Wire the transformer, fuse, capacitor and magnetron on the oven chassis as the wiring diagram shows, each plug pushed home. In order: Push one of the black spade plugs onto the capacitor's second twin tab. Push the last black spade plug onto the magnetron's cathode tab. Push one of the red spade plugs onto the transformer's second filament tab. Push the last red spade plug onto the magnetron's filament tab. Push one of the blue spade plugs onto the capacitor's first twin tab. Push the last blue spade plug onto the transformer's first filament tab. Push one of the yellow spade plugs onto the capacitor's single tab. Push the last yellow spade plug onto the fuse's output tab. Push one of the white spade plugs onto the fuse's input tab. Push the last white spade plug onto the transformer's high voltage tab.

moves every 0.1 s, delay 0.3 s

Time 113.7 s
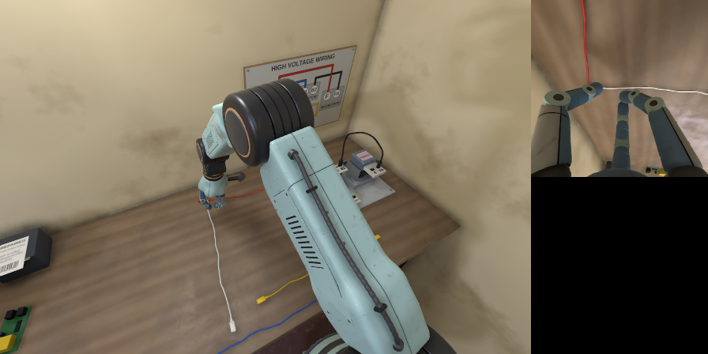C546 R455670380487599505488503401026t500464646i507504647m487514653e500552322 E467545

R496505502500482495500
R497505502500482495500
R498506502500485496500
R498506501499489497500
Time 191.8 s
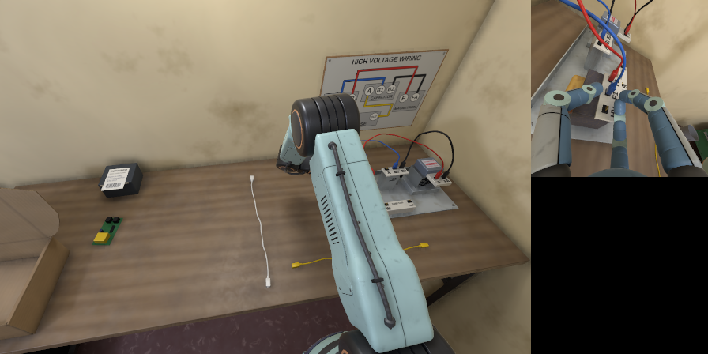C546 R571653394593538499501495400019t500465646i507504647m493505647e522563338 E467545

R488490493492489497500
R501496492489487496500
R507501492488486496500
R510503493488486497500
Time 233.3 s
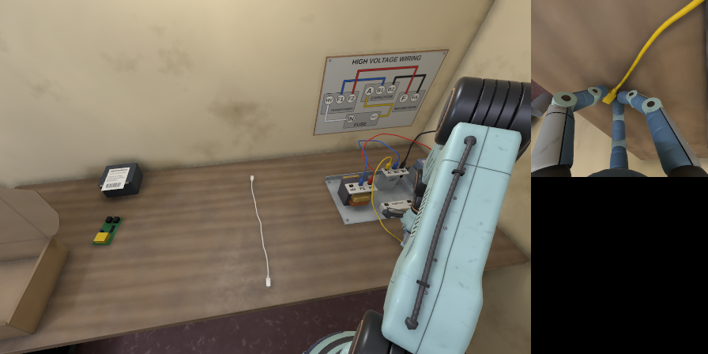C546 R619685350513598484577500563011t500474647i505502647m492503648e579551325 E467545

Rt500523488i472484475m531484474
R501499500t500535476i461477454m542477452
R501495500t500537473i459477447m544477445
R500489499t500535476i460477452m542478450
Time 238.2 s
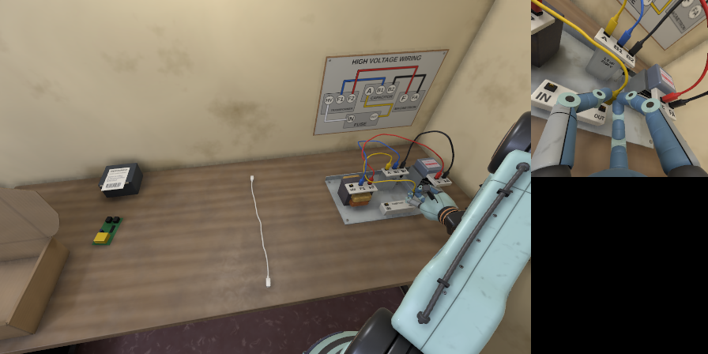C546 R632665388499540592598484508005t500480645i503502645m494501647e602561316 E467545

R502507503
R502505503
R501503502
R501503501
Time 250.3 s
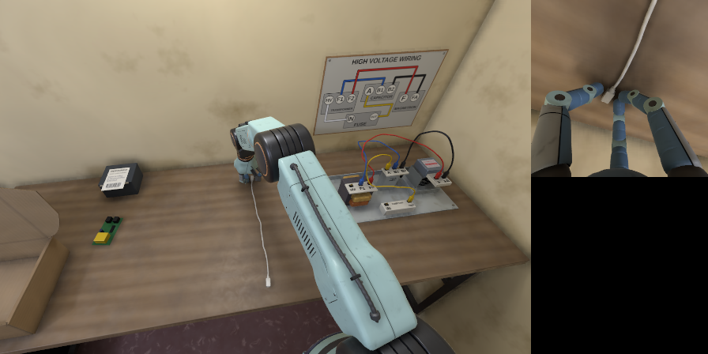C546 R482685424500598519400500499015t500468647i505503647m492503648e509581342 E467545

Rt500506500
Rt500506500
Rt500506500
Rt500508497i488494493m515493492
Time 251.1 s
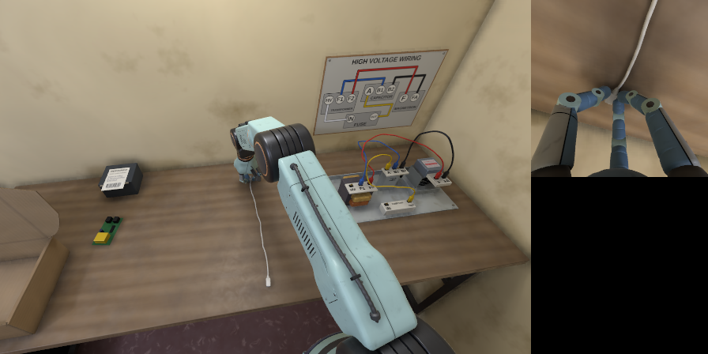C546 R482685424500598519400500499006t500478646i504502646m494502648e509581341 E467545

R500487500t500526485i466480465m537480462
R500484500t500525486i467481467m536480464
R500482500
R500482500
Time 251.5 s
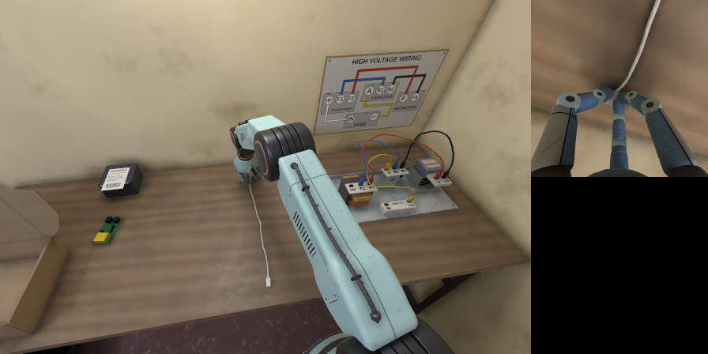C546 R482683424500598519400500499004t500480645i503502646m494502647e509580341 E467545

R500489500
R500496500i466481466
hold
hold
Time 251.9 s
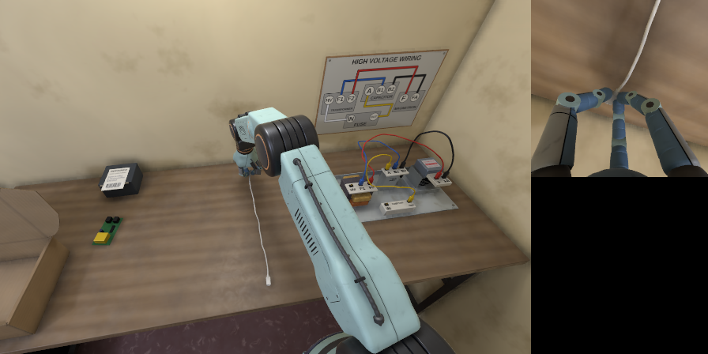C546 R482675424500598519400500499005t500479645i504502646m494502647e509575340 E467545

R503489497500503502500
R506478493500506505500
R513480485500509508500
R519489479500512511500
R522494476500514512500
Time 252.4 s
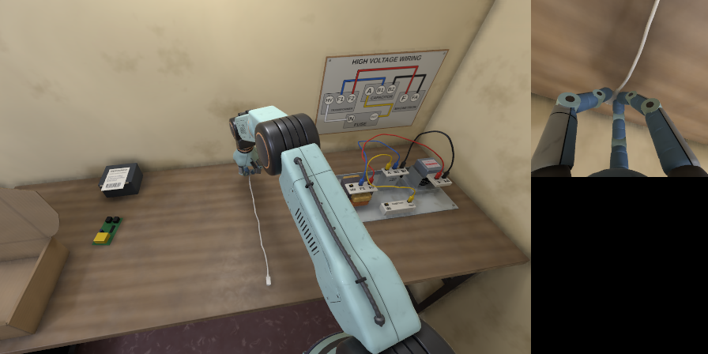C546 R483672423498598519400498502005t500479645i504502646m494502647e511569338 E467545

R522496475500515512500
R523497476500515511500
R524498477499514511500
R525499478499514512500
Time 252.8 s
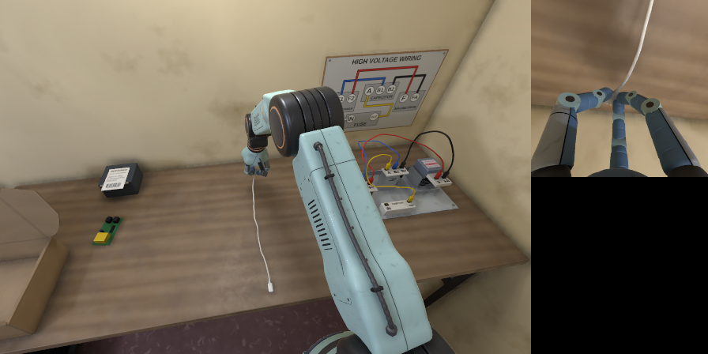C546 R490667414486597521404482520005t500479645i504502646m494502647e519554332 E467545

R527499480500514512500
R528498482500514512500
R528498483500514512500
R529498484500514512500
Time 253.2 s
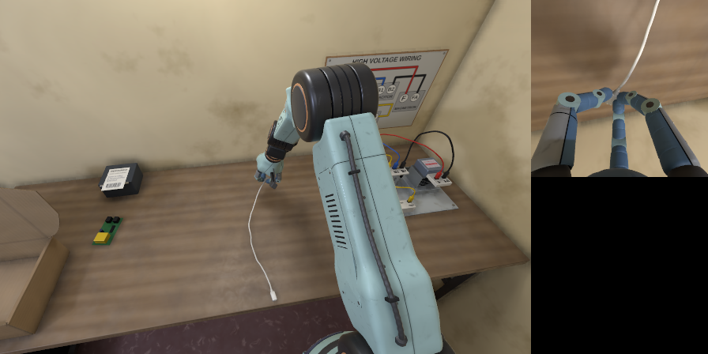C546 R501666404474593526415465541005t500479645i504502646m494502647e527545328 E467545

R529498484499514512500
R530498485499515512500
R530498486500515511500
R530498486500514511500
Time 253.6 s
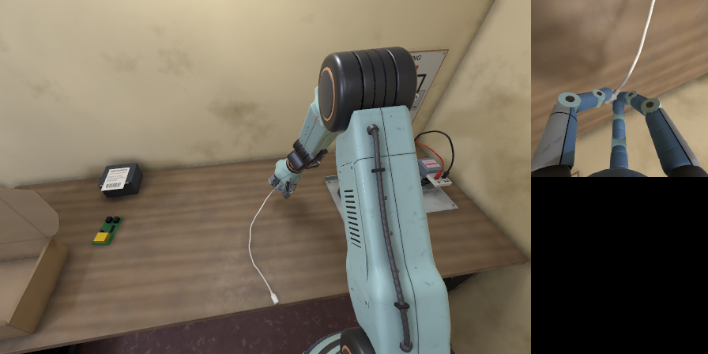C546 R513665397464587533434452557005t500479645i504502646m494502647e536540325 E467545

R530498486500514512500
R530498487500515512500
R530498487500515512500
R530498487500514512500
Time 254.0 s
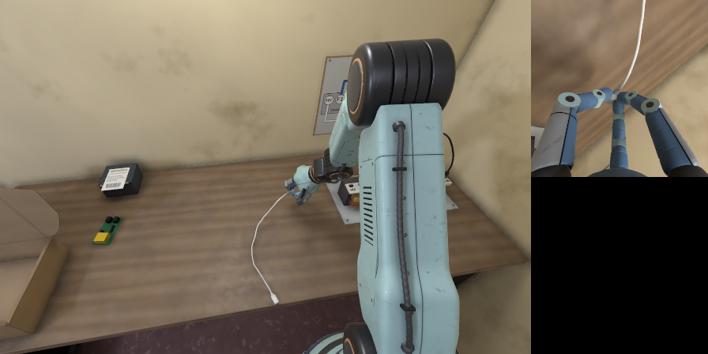C546 R526664391458581541457442569005t500479645i504502646m494502647e544538323 E467545

R530499488500514512500
R531499488500514512500
R531498488500515511500
R530498488501515511500
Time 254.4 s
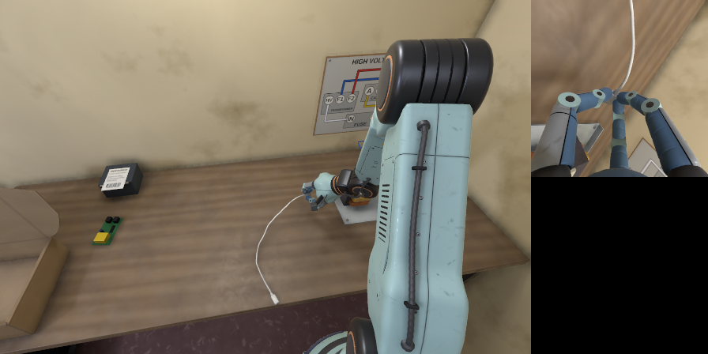C546 R539663386454572551485437576005t500479645i504502646m494502647e554538322 E467545

R530498489501514512500
R531498489500514512500
R530498490500514511500
R529498489500514511500
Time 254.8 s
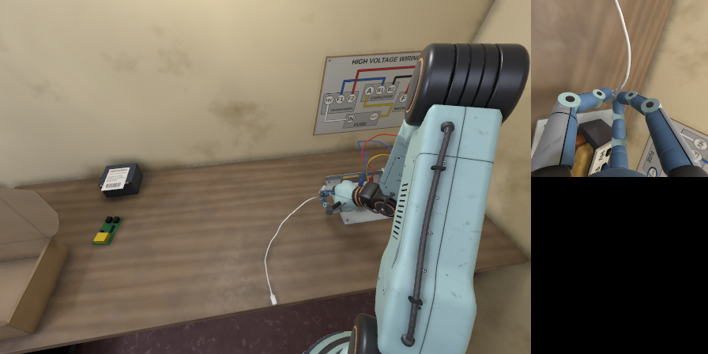C546 R553661381455564562513436575005t500479645i504502646m494502647e565539321 E467545

R531498490500515512500
R531498491500515512500
R530498491500514512500
R530497492501514511500
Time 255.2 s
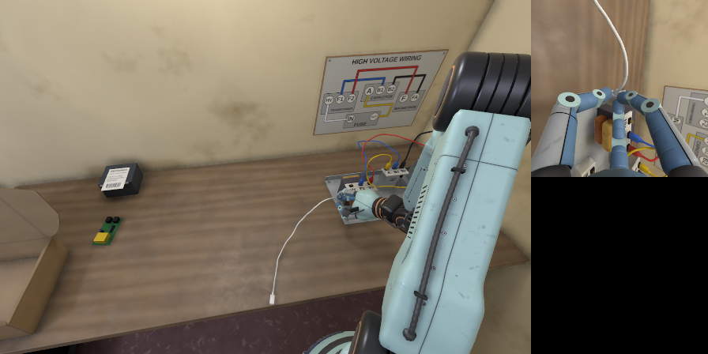C546 R566660377459556572540441570005t500479645i504502646m494502647e575541319 E467545

R531497492501515511500
R531498493500515512500
R531498495500515512500
R531498497500515511500
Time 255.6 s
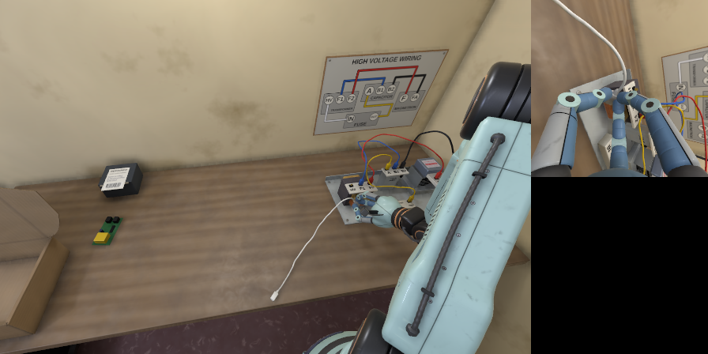C546 R580659373466549580564450558005t500479645i504502646m494502647e584544316 E467545

R532497499500515511500
R531497505501514512500
R528498511501514512500
R525500516500515511500
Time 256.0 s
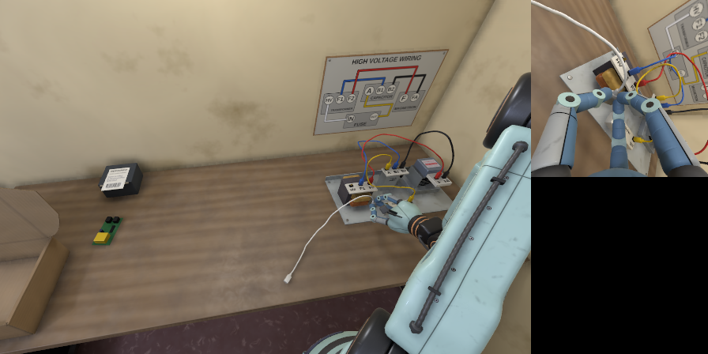C546 R592658371475544586582461543005t500479645i504502646m494502647e589545313 E467545

R521503520500515511500
R515510519500513510500t500529482i463479460m540479457
R508516516500510507500t500532479i461477453m542477450
R504518512500507504500t500535475i459476447m544476443
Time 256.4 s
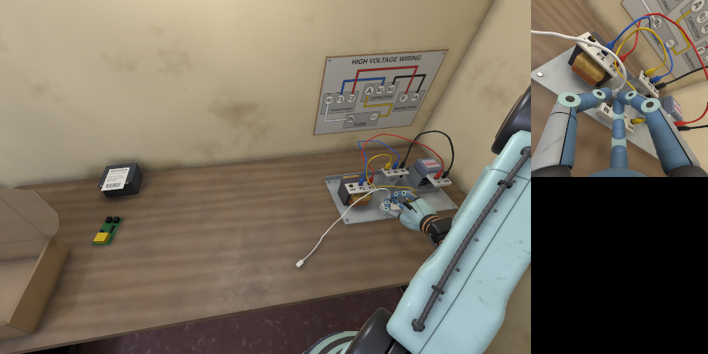C546 R606657377489540591596479521005t500479645i504502646m494502647e592548314 E467545

R501516509500504502500t500533478i460477451m543477448
R499510504t500528483i464479461m539479458
R499503501t500525486i467481467m537480464
hold
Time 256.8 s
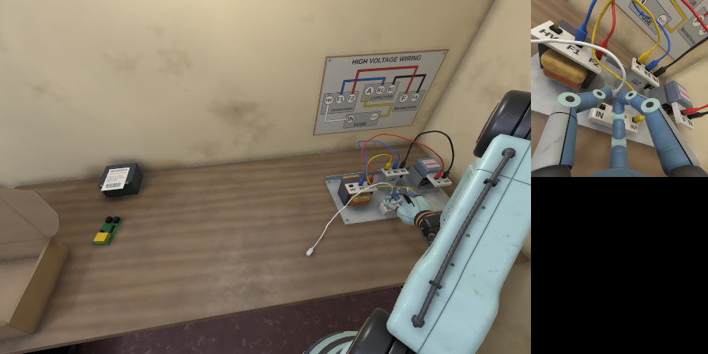C546 R610664384497540592599489508004t500480645i503502646m494502647e592555320 E467545

hold
Rm537480463
R500500500501500501500
hold
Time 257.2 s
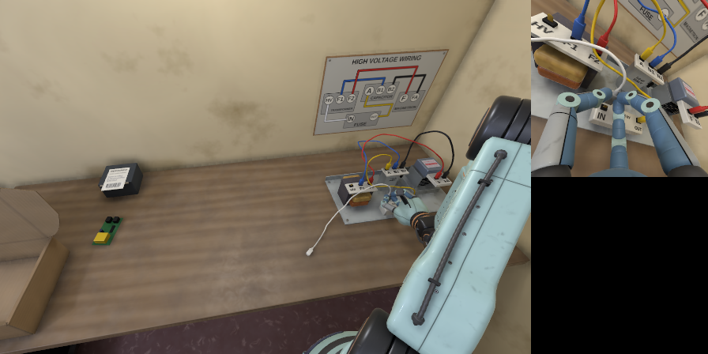C546 R610665384497540592599489507005t500480645i503502646m494502648e592556321 E467545

R500500500500500500500
hold
R501502500
R504507499
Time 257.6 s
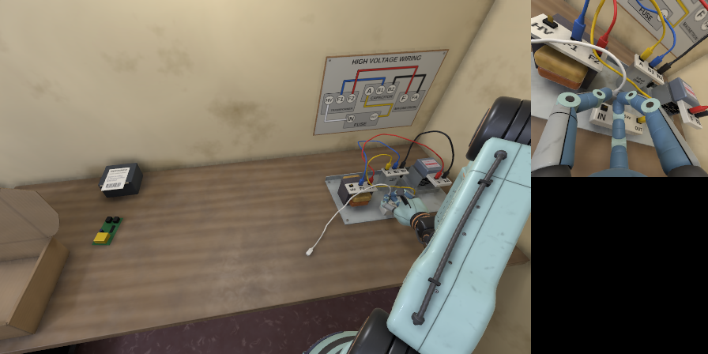C546 R610665384497539592599490507005t500480645i503502646m494502648e593556321 E467545

R505510499
R504509501
R503507503
R502505504
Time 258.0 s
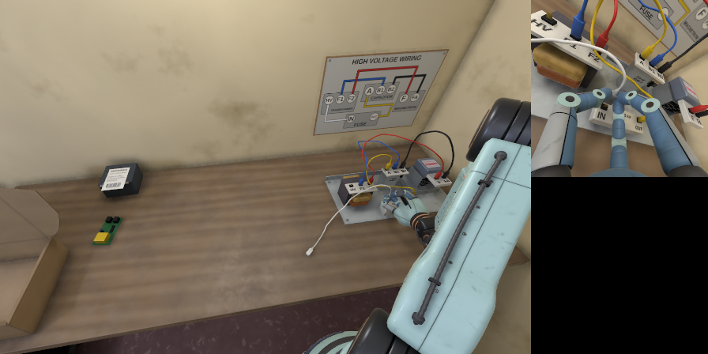C546 R611667384497539592599490507005t500480645i503502646m494502648e594559321 E467545

R501504503
R501504502
R500503500
R500503497
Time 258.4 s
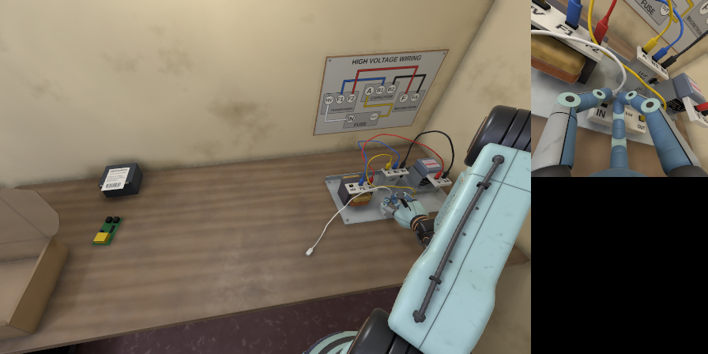C546 R612670385497539592599490507005t500480645i503502646m494502648e595561322 E467545

R500503496t500529482i463479460m540479457
Rt500532479i461477453m542477450
Rt500535475i459476447m544476443
hold
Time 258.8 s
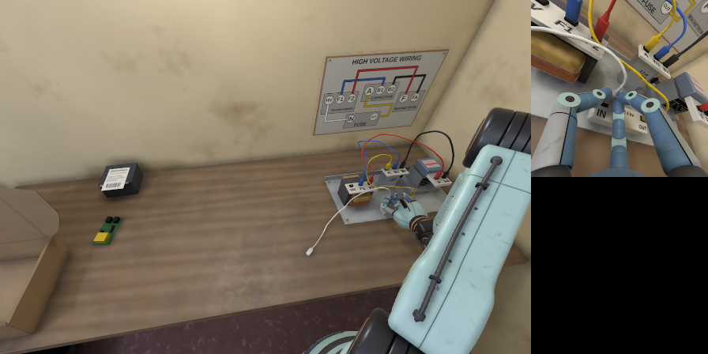C546 R612671385497539592599490507005t500480645i503502646m494501648e596562322 E467545

Rt500534476
hold
hold
R501503500499501500500
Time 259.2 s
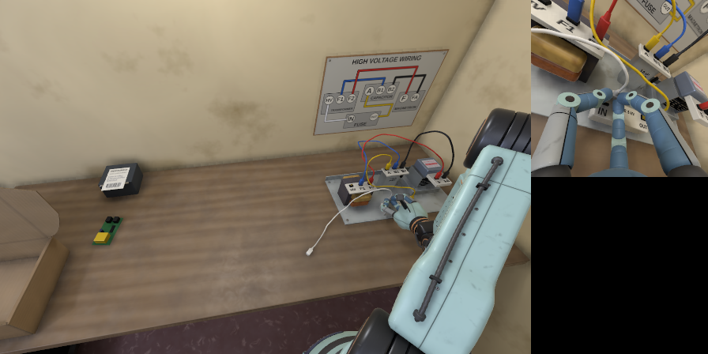C546 R612671385497539592599490507004t500480644i503503646m494502647e596562322 E467545

R500505500499503500500
R500506500500504500500
R500508500499503499500
R500509501499502499500
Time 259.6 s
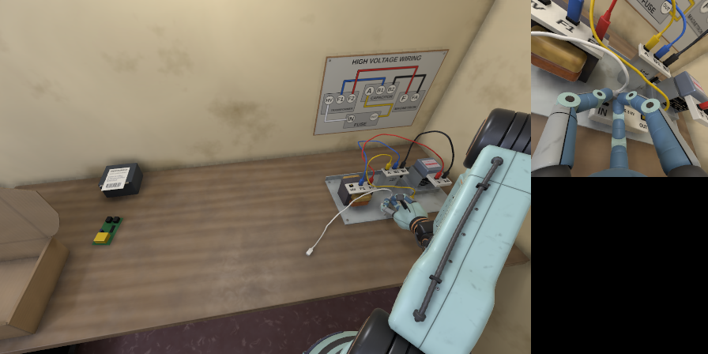C546 R612671385498539592599490506004t500481644i503503646m494502647e596562323 E467545

R500509502
R501510502
R501510502
R501511502
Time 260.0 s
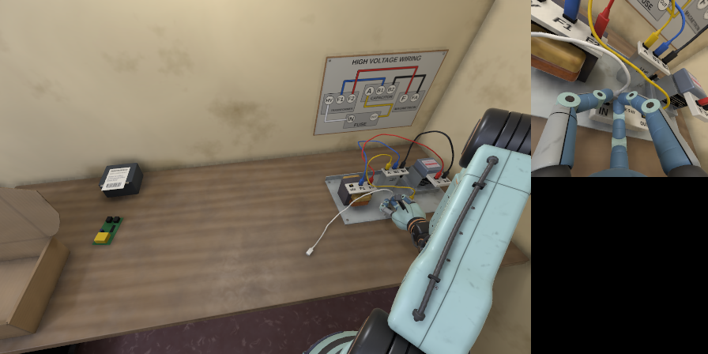C546 R612672385502538593599490502004t500481643i503503646m495502647e595563324 E467545

R501512502
R501512502
R501513503t500532478
hold
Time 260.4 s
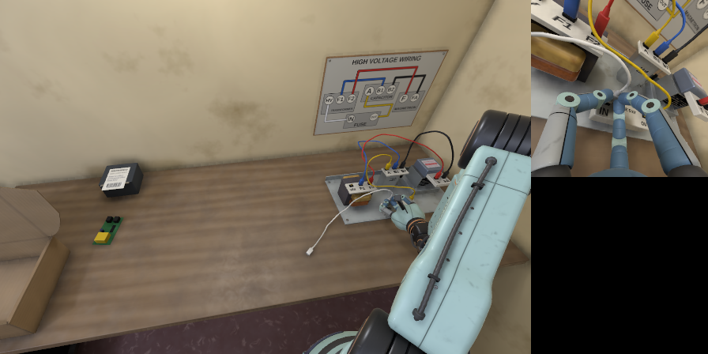C546 R613672385501537593599490503004t500482643i503504646m495502647e596564325 E467545

hold
hold
hold
R501513503t500532479
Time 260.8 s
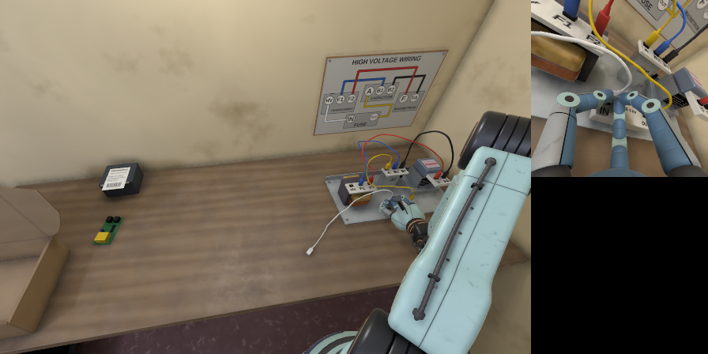C546 R613672385501537593599490503004t500482642i504504646m495503647e596564325 E467545

R501514504
hold
R501512504
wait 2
R501508503
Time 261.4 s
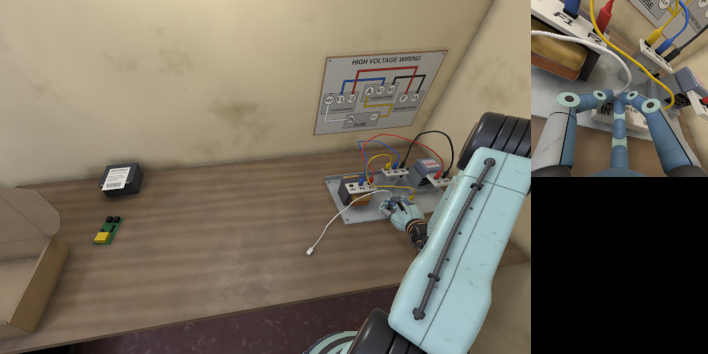C546 R612673386501537593599490503004t500482643i504504646m495503647e596565325 E467545

R501504502499500500500
R501501501500500500500
R501498500501500500500
hold
